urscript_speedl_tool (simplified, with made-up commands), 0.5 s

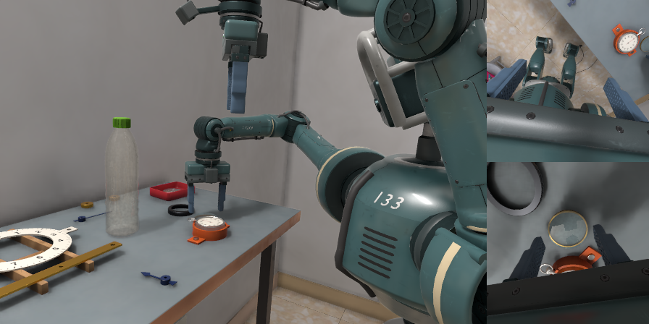R -82 293 885, 0 100 1, 94 -1 35, 69. L -13 13 580, 0 100 0, -9 0 100, 110. Base. Camera 330, 1 18 98, 100 -6 0

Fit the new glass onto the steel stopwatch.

right: speedl(in_tool([-0.001, -0.002, 0.046, 0.00, 0.00, 0.00]), a=5)
right: rq_move(94)
left: speedl(in_tool([0.000, 0.000, 0.000, 0.00, 0.00, 0.00]), a=5)
left: rq_move(0)
set_base([0.000, 0.000, 0.000])
